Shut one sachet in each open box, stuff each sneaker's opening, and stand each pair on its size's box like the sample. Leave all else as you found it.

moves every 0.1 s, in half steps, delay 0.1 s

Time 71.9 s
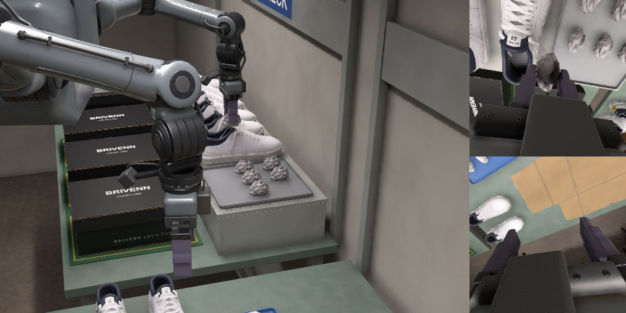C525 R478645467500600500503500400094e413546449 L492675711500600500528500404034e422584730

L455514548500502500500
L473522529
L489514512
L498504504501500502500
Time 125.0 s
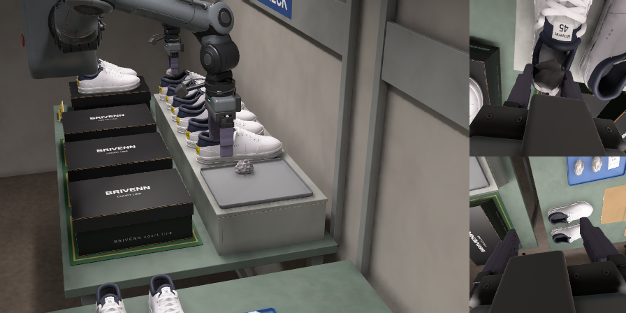C525 R491645582500600500528500404094e431546548 L433690878500600499532500405044e397592817

L500518500
L500508500500500500500
hold
hold
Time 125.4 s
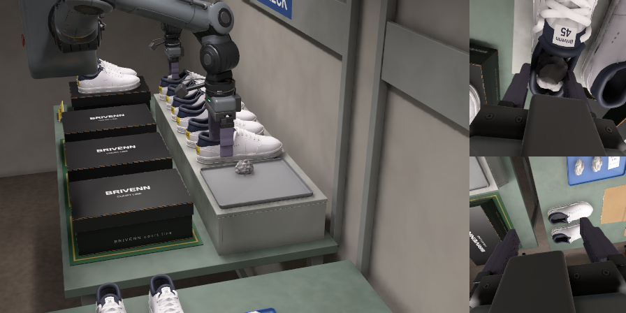C525 R491645582500600500528500404094e431546548 L433693878500600500532500405056e398594817

hold
hold
hold
L500478500
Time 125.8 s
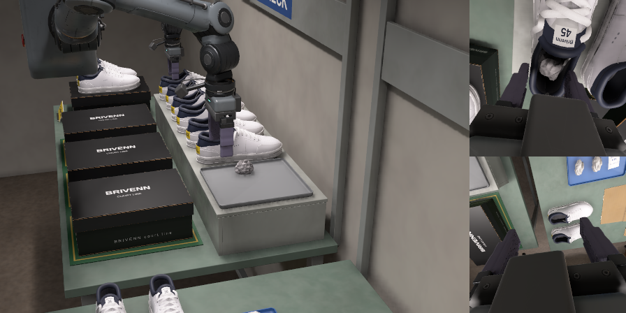C525 R491645582500600500528500404094e431546548 L433693878500600500532500405056e398594817

L500454500
L501438502
L500434500
L500444500
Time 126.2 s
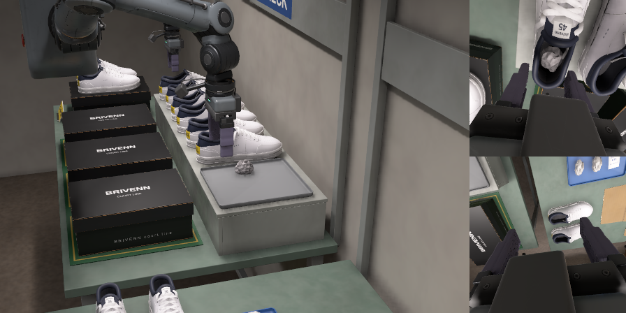C525 R491645582500600500528500404094e431546548 L433681878500600500532500405056e394586819

L500462500
L499482498
hold
hold
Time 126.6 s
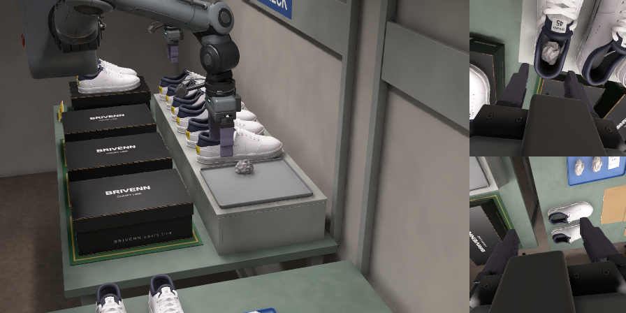C525 R491645582500600500528500404094e431546548 L433675878500600500532500405056e393584819

hold
B500499500
B500494497
L502500499 B501484492
B502472487
